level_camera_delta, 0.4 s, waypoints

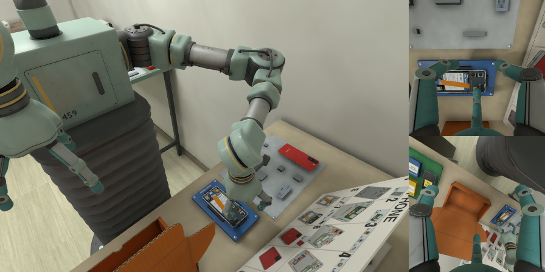R -273 310 254, 0 100 0, 75 0 67, 142, tips 0 -82 147, 71 41 147, -71 41 147. L 87 564 345, 12 99 10, 94 -8 -32, 74, tips 0 45 146, 39 -22 146, -40 -22 147. Base. Camera 608, -3 66 75, 100 4 0

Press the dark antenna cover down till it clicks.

R500500500500500500500 L511497510499500502501t500500500i500500500m500500500 B500500500
